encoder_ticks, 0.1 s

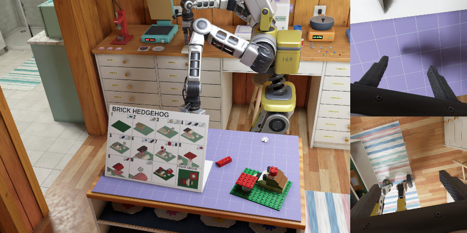R joints 108 50 -97 87 -79 97 -144, 488 -285 229, 0 0 -100, 0 -100 0, 110. L joints 117 -11 127 119 85 43 -34, 331 444 78, 7 15 -99, 91 -41 0, 74. Torso joints 444. Base. Camera 14 1709 1019, 24 -80 -55, -97 -24 -8
3276,2619,939,3034,1149,3152,413,110,3375,1927,3489,3401,3016,2541,1660,74,444,0,0,2048

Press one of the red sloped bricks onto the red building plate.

3276,2619,939,3033,1150,3152,413,110,3330,1902,3485,3273,2954,2570,1800,74,444,0,0,2048
